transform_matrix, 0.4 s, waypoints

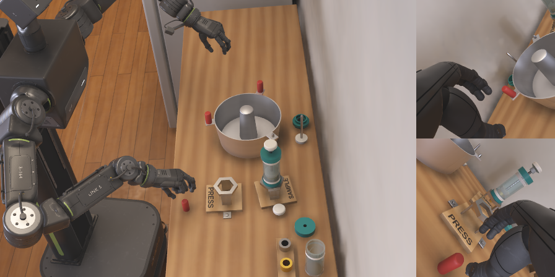R 476 -216 905, 29 0 -96, 87 41 26, 42, tips 12 12 105, 20 67 106, 5 67 106, -8 33 55, -18 33 50. L 518 242 1055, 27 3 -96, -91 33 -25, 42, tips 12 -12 104, 20 -66 105, 5 -67 105, -9 -34 55, -18 -33 50. Camera 871 -1217 2223, -20 66 -72, 98 18 -10
right matrix: -0.392 0.874 0.288 0.476 0.913 0.409 0.000 -0.216 -0.118 0.263 -0.958 0.905; gripper: 0.042; thumb: 0.012 0.012 0.105; index: 0.020 0.067 0.106; middle: 0.005 0.067 0.106; ring: -0.008 0.033 0.055; little: -0.018 0.033 0.050
left matrix: -0.312 -0.910 0.272 0.518 -0.943 0.331 0.026 0.242 -0.114 -0.248 -0.962 1.055; gripper: 0.042; thumb: 0.012 -0.012 0.104; index: 0.020 -0.066 0.105; middle: 0.005 -0.067 0.105; ring: -0.009 -0.034 0.055; little: -0.018 -0.033 0.050

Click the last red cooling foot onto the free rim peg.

right matrix: -0.391 0.875 0.287 0.475 0.913 0.408 -0.001 -0.217 -0.118 0.262 -0.958 0.902; middle: 0.005 0.067 0.105; little: -0.017 0.033 0.049
left matrix: -0.326 -0.900 0.290 0.497 -0.937 0.348 0.026 0.246 -0.125 -0.263 -0.957 1.063; middle: 0.005 -0.066 0.104
